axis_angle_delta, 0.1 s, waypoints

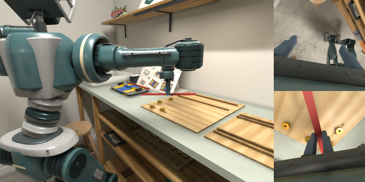R 336 -452 90, 0 -1 -100, -98 -18 0, 15. L 365 370 236, 0 0 -100, 0 -100 0, 110. Base. Camera -458 -530 327, 92 29 -28, 29 -96 -3

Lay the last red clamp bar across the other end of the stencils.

right position: 3.3 5.8 0.0; rotation: 0.07 -0.02 -1.00 7.0; gripper: 0.8
left position: 0.0 0.0 0.0
base: -0.1 0.0 0.0
